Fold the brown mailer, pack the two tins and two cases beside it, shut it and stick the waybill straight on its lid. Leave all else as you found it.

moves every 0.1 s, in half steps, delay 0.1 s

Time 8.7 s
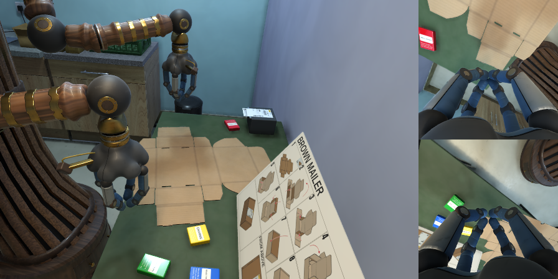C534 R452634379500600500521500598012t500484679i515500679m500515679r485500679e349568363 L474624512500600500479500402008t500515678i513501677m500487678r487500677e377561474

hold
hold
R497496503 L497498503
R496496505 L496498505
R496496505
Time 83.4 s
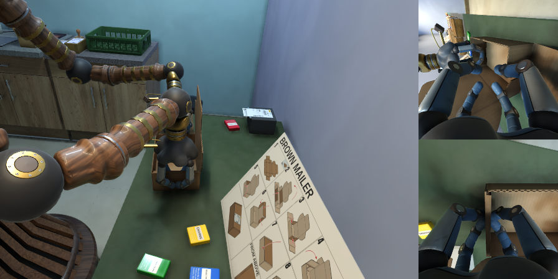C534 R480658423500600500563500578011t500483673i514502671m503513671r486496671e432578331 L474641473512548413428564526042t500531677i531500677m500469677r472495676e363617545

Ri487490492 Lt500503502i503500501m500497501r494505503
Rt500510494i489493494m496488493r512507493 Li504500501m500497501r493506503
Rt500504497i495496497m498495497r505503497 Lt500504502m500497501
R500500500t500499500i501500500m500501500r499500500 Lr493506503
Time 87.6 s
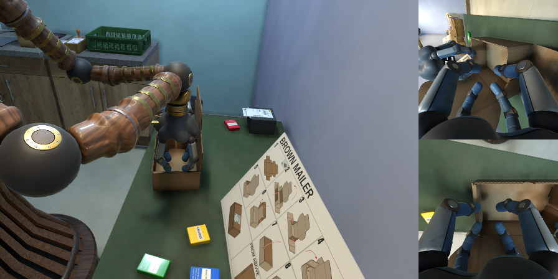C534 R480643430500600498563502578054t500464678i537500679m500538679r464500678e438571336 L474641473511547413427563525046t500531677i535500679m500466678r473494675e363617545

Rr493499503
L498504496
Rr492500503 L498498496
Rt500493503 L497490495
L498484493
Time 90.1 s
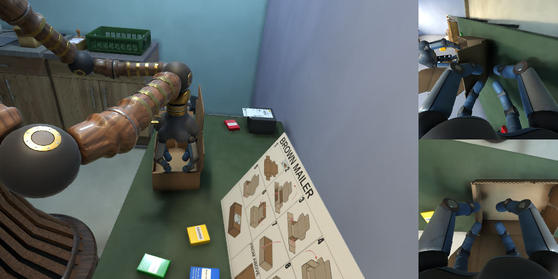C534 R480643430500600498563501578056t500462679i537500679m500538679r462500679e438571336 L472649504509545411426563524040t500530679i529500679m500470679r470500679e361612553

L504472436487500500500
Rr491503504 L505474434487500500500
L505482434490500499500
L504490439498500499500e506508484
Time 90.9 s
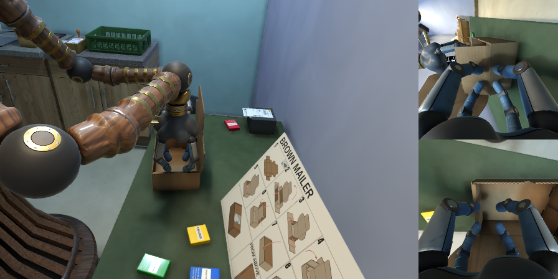C534 R480643430501600498563501578056t500462679i537500679m500538679r461500679e438571336 L474643483510539408427565520039t500530679i529500678m499471678r470500679e363617546

hold
L498502496m502499501
Rt500494503 L498512493502500501500m502498501
L499524492504500501500i501499501
Rt500493502r493504503 L499528489510500501500
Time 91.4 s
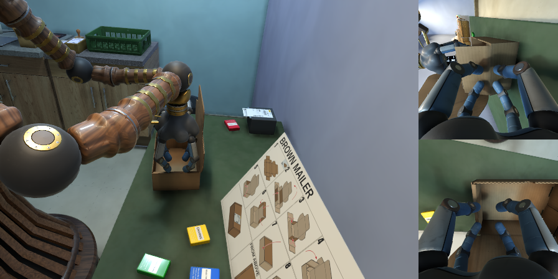C534 R480643430500600498563501578055t500463679i537500679m500538679r461500679e438571336 L474644483510539408427565520039t500530679i529500678m499471679r470500679e362617546

Rt500493502 L499526489517500501500i500501500
L499518489524500502500m498502499
L499510489527500505500i496505499m496503499
L499506489526500503500i495506498m495504498
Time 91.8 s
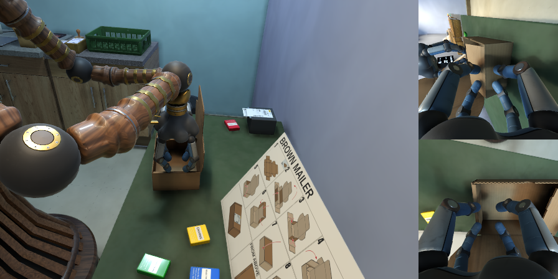C534 R480643430500600498563501578055t500463679i537500679m500538679r461500679e438571336 L474649482510551414426561528044t500530679i534496680m504467680r472500678e363616547

Rr494503503 L499504489523502504500i495506498m495504498r497501501e516482518
L499504492519502503500i495506498m495504498e517482517
L499504492514502502500m496504499r497500502
L498502493512500502500i496505499
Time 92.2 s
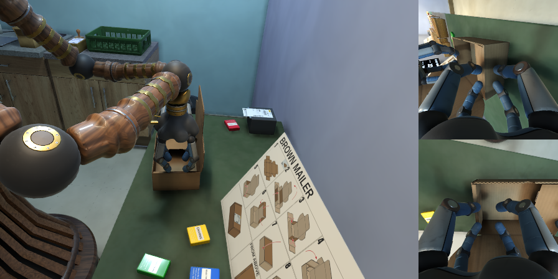C534 R480643430501600498563501578055t500463679i537500679m500538679r461500679e438571336 L474649481509562422425556536041t500530679i531499679m501469679r471501678e365614550

L498504493512500502500
L499506494510502501500m497502499r498498501
L499506494509502502500r499498501
Rt500494502r495503503 L499506494512500502500
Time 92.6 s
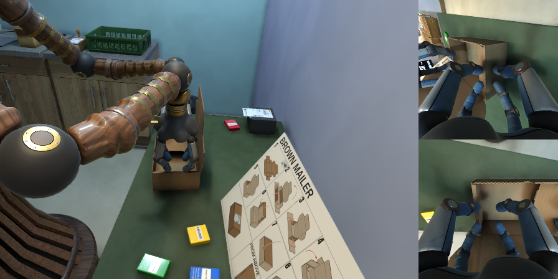C534 R480643430501600498563501577055t500463679i537500679m500538679r461500679e438571336 L474649480508568427425552540040t500530679i529500679m500470679r469501679e366612551

L498506493514500502500m498502500
L499510492519500503500r500497500
Rr495502503 L501514490524502502500i498504500
L499520489530502504500
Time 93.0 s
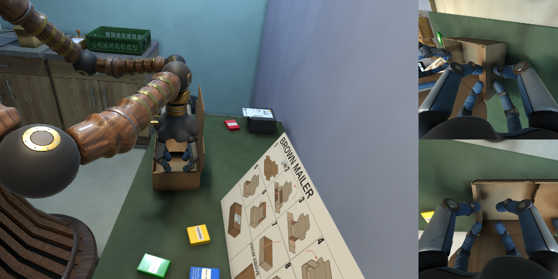C534 R480643430501600498563501577055t500463679i537500679m500538679r462500679e438571336 L474649480508574434424547544040t500530679i529500679m500470679r469501680e369610552

L499522489535500505500r501497500
L499522489536500504500e546468504
L501520490536502504500r502498499
L499516492536502504500
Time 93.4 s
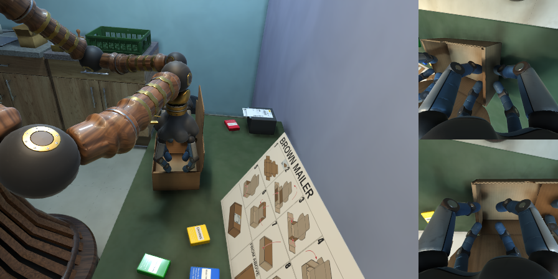C534 R480643430501600498563501577056t500462679i537500679m500538679r462500679e438571336 L474652478505588453423534554040t500530679i530501679m500470679r469500680e376605553

L499512492537500502500i497503499
Rt500495501r495502502 L498510493537500502500i497502498
L498510493536500504500
L501510493536500504500i499501499
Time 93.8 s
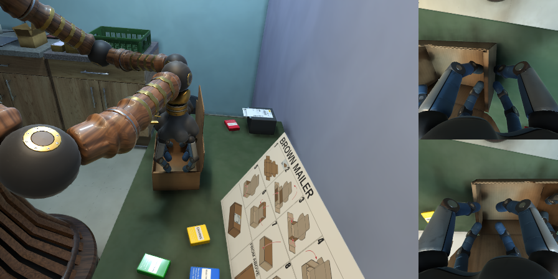C534 R480643430501600498563501577056t500462679i537500679m500538679r462500679e438571336 L474655478503597478422516561039t500530679i529502679m499471679r470499679e387598552

L501510496533500504500i499501500e557464472
Rr495501503 L500508497522500502500i499501500m499501500r502499500
Rt500496502 Lt500499499r502499499
hold
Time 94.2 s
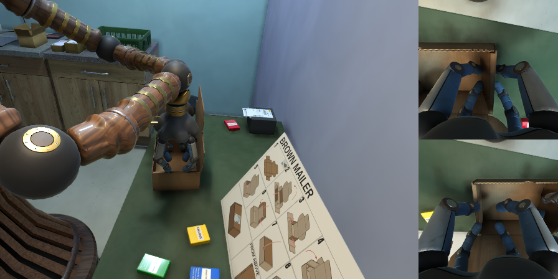C534 R480643430501600499563501578056t500462678i537500679m500538679r462501679e438571336 L475657477500600499422501563040t500531679i530501679m500471679r469500679e397592547

Lt500498499i498501500
Lt500496498i494500498m499507497r507500497
L499504504t500487494i482500491m500519490r519500491
Rr495500503 L498506506t500479489i470500483m500531482r530500483
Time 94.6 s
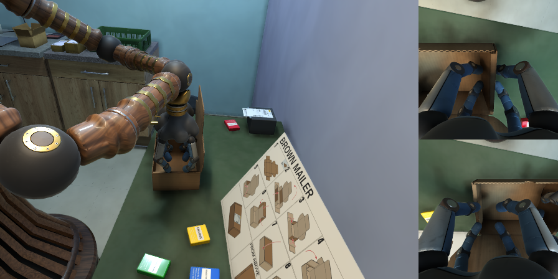C534 R480643430501600498563501578056t500462678i537500679m500538679r462501679e438571336 L474657477501600499422501563039t500530678i529500679m500471679r470500678e397592547

Rt500497502 L499506507t500477488i467502480m498534480r532498482
L501506506i472506483m494528483r527495484
Rt500497502 L501504506i478509486m491523486r523493486
L499502502i486508491m493516490
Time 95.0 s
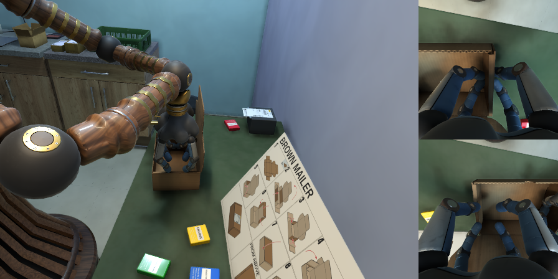C534 R480643430501600498563501578056t500462679i537500679m500538679r462501679e438571336 L474658478500600499422501563016t500521675i515497672m504485672r483504673e396592548

L499502502t500487493i484502490m498517489r516493491
Lt500492497i490502495m499511494r509493496
L499502502t500493497r508493497
Lt500491495i486503491m498515490r511493494
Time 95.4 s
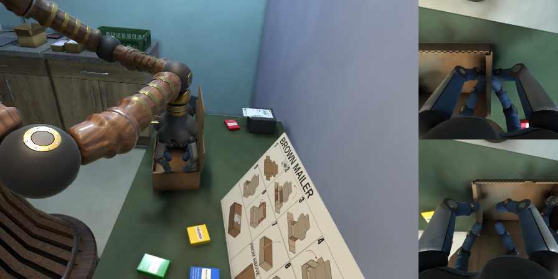C534 R480643430500600498563501578056t500462679i537500679m500538679r462501679e438571336 L474658478500600500422500563012t500518674i513498671m502487671r485503673e396592548

Lt500489493i483503488m498519487r514493492
Rt500497502r494499503 Li481503487m498520486r515493491
Rr494499502 Lt500491495i486503491m499516490r511496494
L500500500t500497498i495501497m500505497r504498498
Rt500497501 Lt500501500i501500500m500499500r499500500
L500498500t500501500i501500500m500499500r498500500
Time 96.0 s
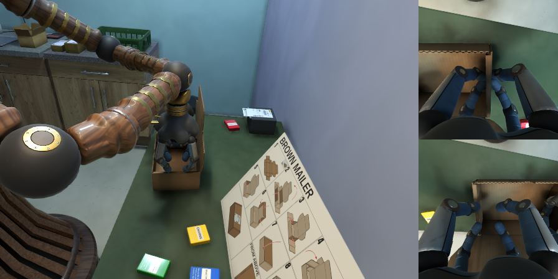C534 R480643430500600498563501578056t500462679i537500679m500538679r462501679e438571336 L474658478500600500422500563012t500518674i513498671m502487672r485503673e396592548

Lt500502500i502500500m500498500r498499500
Rr495498502 Lt500502500i502500500m499498500r497499500
Rt500498501 L498494499t500507500i507501501m499492501r492498501
L497474500t500516502i518502504m498481504r482497504
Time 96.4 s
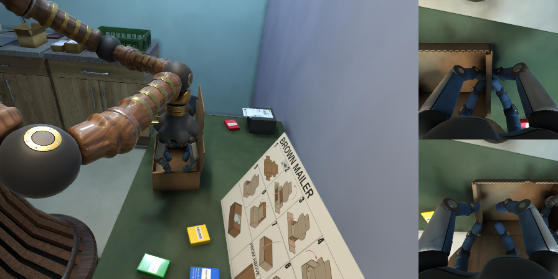C534 R480643430500600498563501578056t500462679i537500679m500538679r462500679e438571336 L474658479500600500422500563018t500521675i516497672m503484672r482503673e396592548

L498454499t500514503i518502505m498481505
L498446499t500509503i514502505r489499504
L498448496i507501503m499494503r495500502
Rr495498503 L501452490t500501501
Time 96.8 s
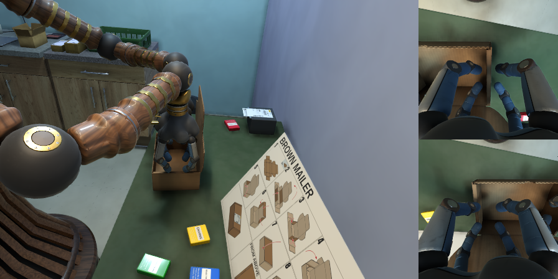C534 R480643430500600498563501578056t500462679i537500679m500538679r462500679e438571336 L474650478501600500422501563051t500536678i534499677m501465677r465500677e397590549

L501460483i502500501m500498501r498500501e525478492
L503474471e528480485
L504486464
Rt500499501 L501494474
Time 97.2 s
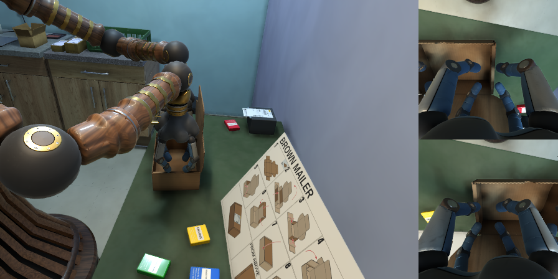C534 R480643430500600498563501578056t500462679i537500679m500538679r462500679e438571336 L475641475500600500422500563055t500537679i537500679m500463679r463500679e402586548

hold
hold
hold
Rr495497502
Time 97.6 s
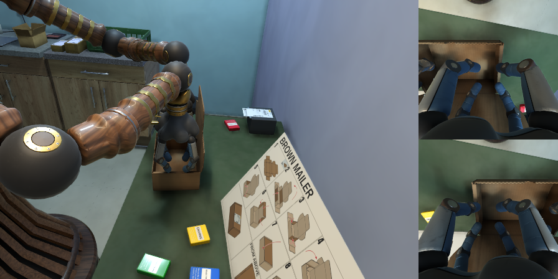C534 R480643430500600498563501578056t500462679i537500679m500538679r462500679e438571336 L475640472500600500422500563056t500537679i537500679m500462679r463500679e403585546

L498502499
L498508499
L500514500
L500516500
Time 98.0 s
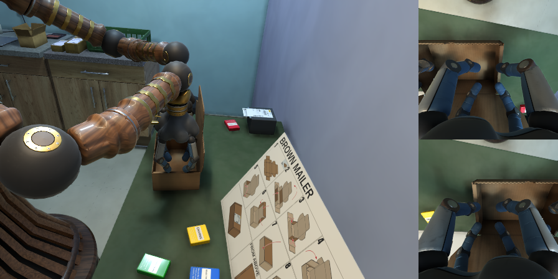C534 R480643430500600498563501578056t500462679i537500679m500538679r462500679e438571336 L475641471500600500422500563056t500537679i537500679m500462679r463500679e403586546

L500516500500502500500
L500524500
L500532500500500500500t500502501r498500501
L500532500
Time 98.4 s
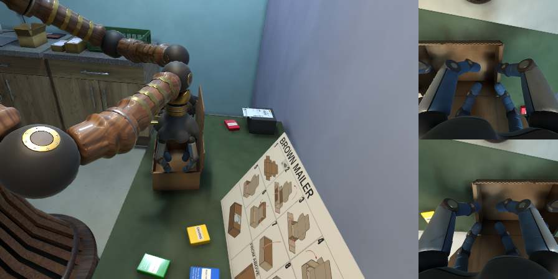C534 R480643430500600498563501578055t500463679i537500679m500538679r462501679e438571336 L475643472500600501422499563054t500536677i537500679m500462679r464499677e403586545

Rr495496502 Lt500503502i499500500m500501500
Lt500500501i494500498m500506498r503501500
L499528502t500497499i490500496m500510496r507501498
Rr495495502 L499520502t500496499i490500496m500510496r508501498
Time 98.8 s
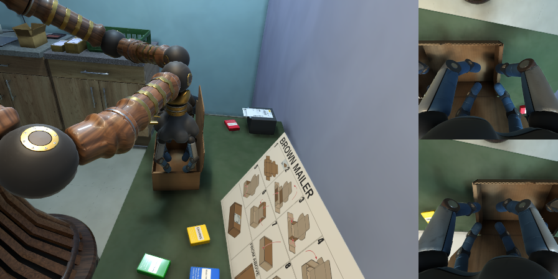C534 R480643430500600499563501578055t500463679i537500679m500538679r462501679e438571336 L475643472499600503422498563053t500536677i536500678m500464678r464499677e404586544

L500512500i494500498m500505498
Rt500498501 L501508498
Lt500504504i511500504m500490504r491500504
Lt500505504i511500504
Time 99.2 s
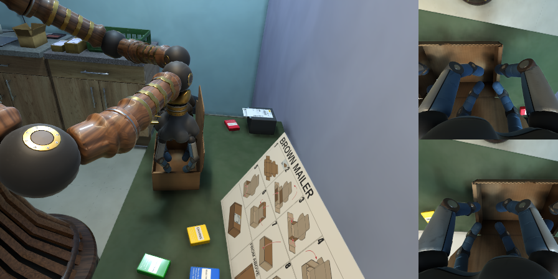C534 R480643430500600498563501578056t500462679i537500679m500538679r462500679e438571336 L475643472499600502422498563042t500534676i527500675m500472675r472500675e404586544

Lt500506504
R496512499t500498501i501500500m500501500r494496502 L500510500t500507503i504500501m500496501r493500502
R496496499 L500494500t500507503i502500500r492500502
R495478493t500497501 L498474506t500508503
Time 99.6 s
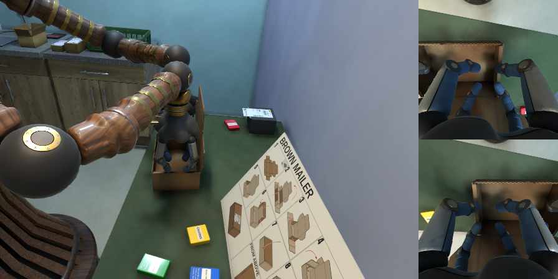C534 R480643430500600498563501578056t500462679i537500679m500538679r462500679e438571336 L475643472499600501422498563053t500535678i537500679m500463679r465500677e404586545

R494460469t500499500i501500500e493482465 L489458532r497500501e495470540
R490454440503500497500t500501499r502502499e484478445 L478454560t500499499r501500500e485452565
R492472415501500496500r504503498e469488428 L475474586t500496498e465470570
R498494402501500496500e458498423 L477494603e449492564
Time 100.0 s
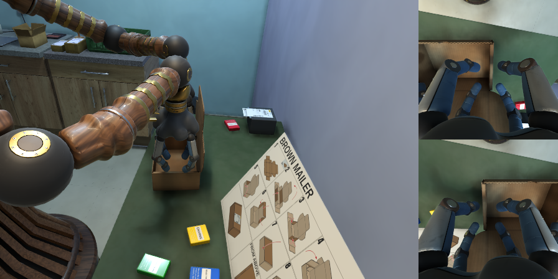C534 R480636423501600500563500578059t500460679i539500679m500539679r457497680e436568328 L474636479500600501422500563061t500542680i538500679m500462679r459500679e402581553

R503506396501500496500r503502499e452502423 L481502610e443500559
R506508399499502494500e451500428 L486504608e445496553
R520514405499502494500e455500442 L492506606e453492547
R536522413499500492500e462500455 L508502603e466486537
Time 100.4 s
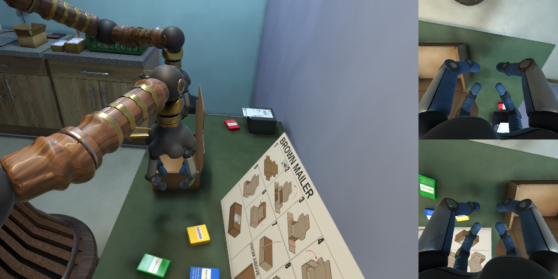C534 R481636399506600501563495577058t500461679i539500679m500539679r461500679e423568306 L469636505500600500422501563058t500539679i538500679m500461679r461500679e386579570

R555534431499500489500e478506476 L539502587e498480514
R572542451500500487500e493510499 L573502566e533472491
R582548467500500487500e506514515 L596500541e560466472
R583548478500502487500e514514524 L606498523e574464458
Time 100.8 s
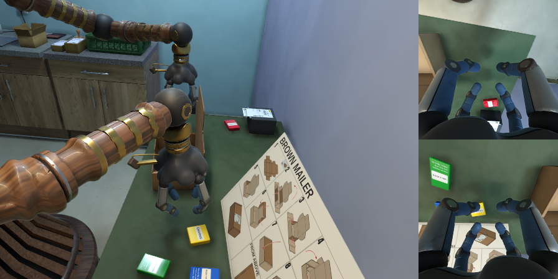C534 R492643386512599501563491577058t500461679i539500679m500539679r461500679e419569303 L477636521500600499422500563058t500539679i538500679m500461679r461500679e386575572

R573538488502504488500 L606498513e580464447
R558524493501504490500 L606498513e580462439
R541514501499506494500 L606498510502492494500
R532508506500508497500 L601502506502484491500
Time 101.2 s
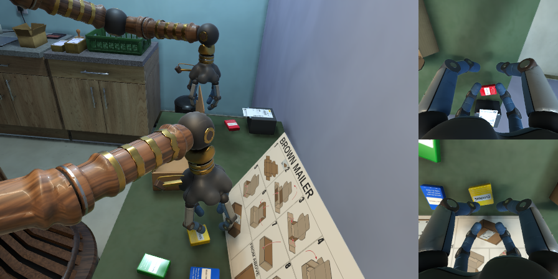C534 R509652382519598502563486576058t500461679i539500679m500539679r461500679e422571307 L501637526499600499422499563058t500539679i538500679m500461679r461500679e403567561

R529506509500508497500 L579508499503474487500
R529504506500510497500 L555510491504470485500
R528504507500510497500 L528504492503480490500
R529506506498508499500
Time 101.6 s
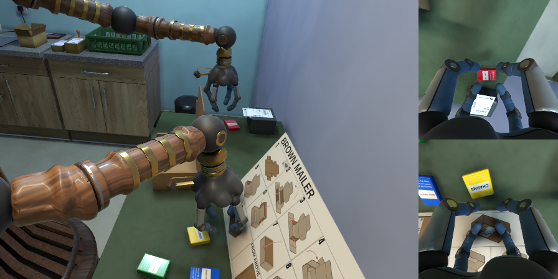C534 R516653383520598500568486572055t500461679i539500679m502536678r462500678e425572313 L519638527505600501413503549058t500539679i538500679m500461679r461500679e413564550

R530508504500508500500m497504501r499501501
R526506501500508500500t500497500i503500500m497508502r495501501
R490488481500504503500t500492500i508500500m496515502r488501501e501490493
R453466456499498507500t500489500i512500500m497521501r482501500
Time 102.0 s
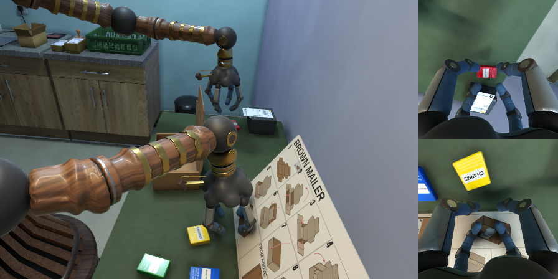C534 R523654384521598499572485568056t500460679i539500679m501536678r462500678e429572318 L520638527506600502411505546058t500539679i538500679m500461679r461500679e414564549

R447456430499492510500i509500500m499512500r489500500
R455458413500488516500m501503500r496500500
R464460405500488518500m501498500e478468455
R466462407499488517500r502500500e479468459
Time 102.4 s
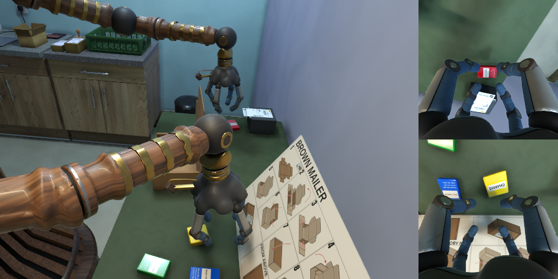C534 R513647370514599500570491571084t500450679i550500679m499553679r448500679e422568305 L520638526507600502411505546058t500539679i538500679m500461679r461500679e413564549

R466462407499488517500e480468462
R467466415500490516500m501499500e483470467
R478476445499494510500
hold
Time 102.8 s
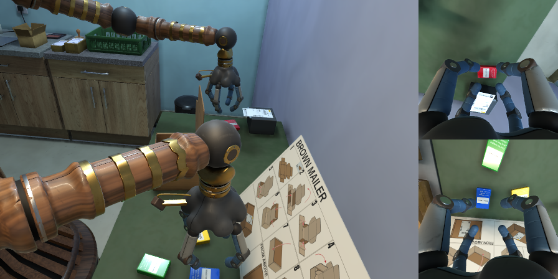C534 R507639350502600500564498577082t500450679i550500679m500552679r449500679e416561295 L521638526506600502411505546058t500539679i538500679m500461679r461500679e413564549

hold
R499498504499500502500
hold
hold
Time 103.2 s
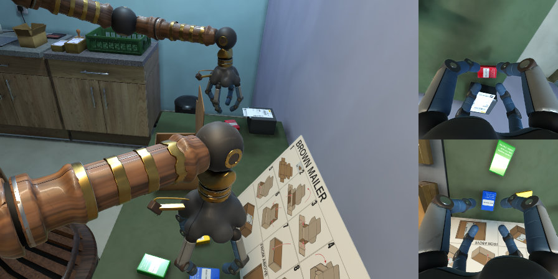C534 R506639348500600500563500578082t500450679i550500679m500551679r449500679e415560295 L521638526506600502411505546058t500539679i538500679m500461679r461500679e413564549

R496496499
R494496501 L495498503
R496496502
hold
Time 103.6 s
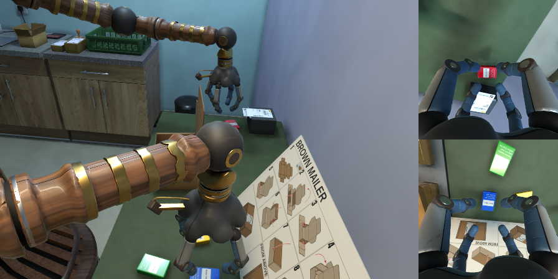C534 R505638348500600500563500577082t500450679i550500679m500551679r449500679e415560294 L520638526507600502411505546058t500539679i538500679m500461679r461500679e413564549

hold
hold
R497508500500486500500t500502499i497500499m500496499r503500499 L503534500
R496518502500470500500t500505499i492500498m500492498r508500498 L508570499499504502500
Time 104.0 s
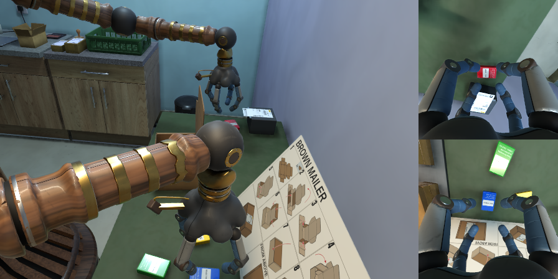C534 R505639348500600500560500580081t500450679i550500679m500550679r450500679e415560294 L521641527507600502411505546058t500539679i538500679m500461679r461500679e414565548

R497522503500466500500t500501500i498500500m500497500r502500500 L510576498
R497522503500466500500t500503500i495500499m500495499r505500499 L508556499500502500500
R496520502500466500500t500498501i503500501m500503501r497500501 L504540501
R494520501500466500500i503500501 L502526501
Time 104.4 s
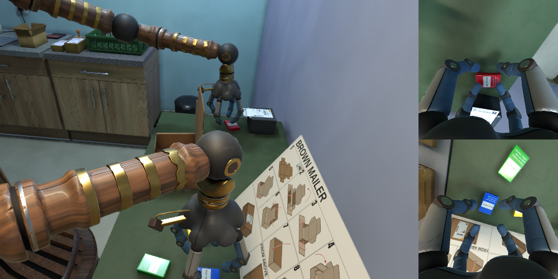C534 R505644348500600500540500592072t500453678i545500678m500545678r455500678e415561295 L523654526505600501412504548058t500539679i538500679m500461679r461500679e416569542

R493520502501466498500e506500505 L502520501
R495522503501466498500 L499520502
R497526500498468499500 L479512500500500500500
R497532503498472499500 L456510497
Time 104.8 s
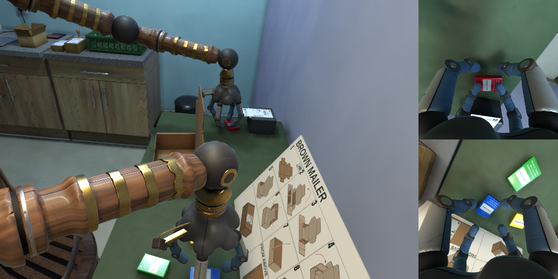C534 R504649348500600500514500599077t500451679i548500679m500548679r452500679e415561295 L523658526506600502412504548058t500539679i538500679m501462678r461501679e417570539

R497534503500484500500 L444510498
R497536503 L443510497e466522534
R499538502 L444510495e470518530
R499534502 L444510495m499500501
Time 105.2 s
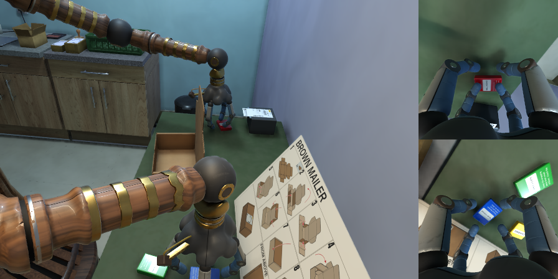C534 R504658348500600500504500600078t500451679i548500679m500548679r452500679e415566297 L512658525507600502412505548058t500539679i538500679m500461678r461500678e406576551

R499520502 L444510495
L446510496r501499501
L463510498
Rt500503500i497500500m500497500r502500500
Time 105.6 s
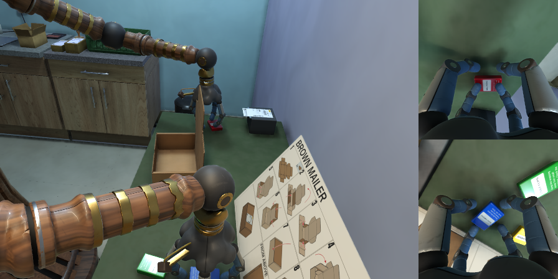C534 R504661348500600500504500600078t500451679i549500679m500548679r452500679e415567298 L503658524507600502412505548059t500539679i538500679m500460679r461500679e399580556

Rt500505500i495500500m500495500r505500500 L494510501
Rt500505500i494500500m500495500
Rt500505500i495500500m500495500r505500500
Rt500505500i499500500m500495500r500499500 Lr500500501
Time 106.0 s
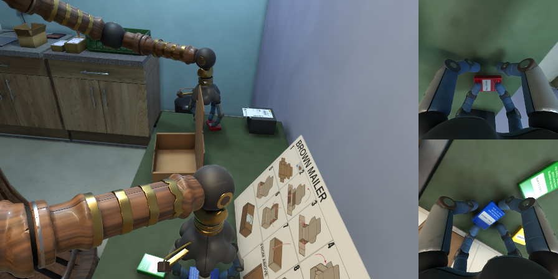C534 R504661348500600500504500600068t500456679i544500679m500544679r455500679e415567298 L502658524507600502412505548058t500539679i538500679m500462679r462500679e399581556

Rt500505500m500495500
Rt500505500m500495500
Rt500505500m500495500 Lr499501500
Rt500505500m500495500
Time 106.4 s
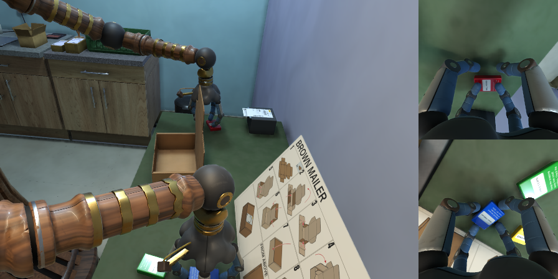C534 R504661348500600500504500600056t500463679i544500679m500538679r454500679e415567298 L502658524506600502413505548058t500539679i538500679m500462679r462500679e399581556

Rt500505500m500495500
Rt500505500m500495500
Rt500505500m500495500 Lm499498501r499500501
Rt500499500m500495500
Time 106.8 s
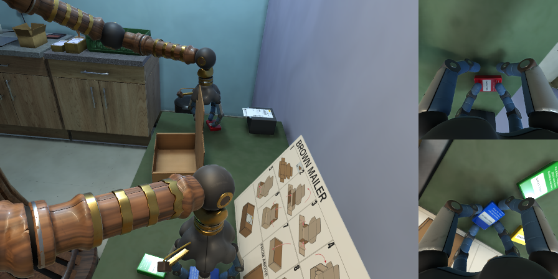C534 R504661348500600500504500600043t500469680i544500679m500532679r454500679e415567298 L502658524506600502413505548057t500539679i538500679m500462679r461500678e399581556

Rt500502499i496500499m500497499r503500499
Rt500507497i490500497m500492496r509500497
Rt500511495i485500494m500487493r514501495
R499492502t500511495i484500494m500486493r515500495 L494506501m500498501
R499454502 L494486501
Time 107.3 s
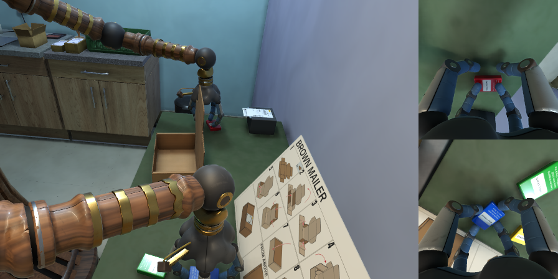C534 R504661348500600500504500600041t500470679i542500678m500530678r456500678e415567298 L502658524506600502413505548058t500539679i538500679m500462679r461500679e399581556

R499414502e507456485 L497460503500502503500t500503500i504500500m500494501r496501501
R495396503e508446484 L512438507499510504500t500509500i509500500m500491500r491500500
R488400511i485499495e509452489 L526430509498518506500t500513500i514500500m500487499r487500499
R473428535500508500500e508472496 L534432510499522507500i511500500m500491499
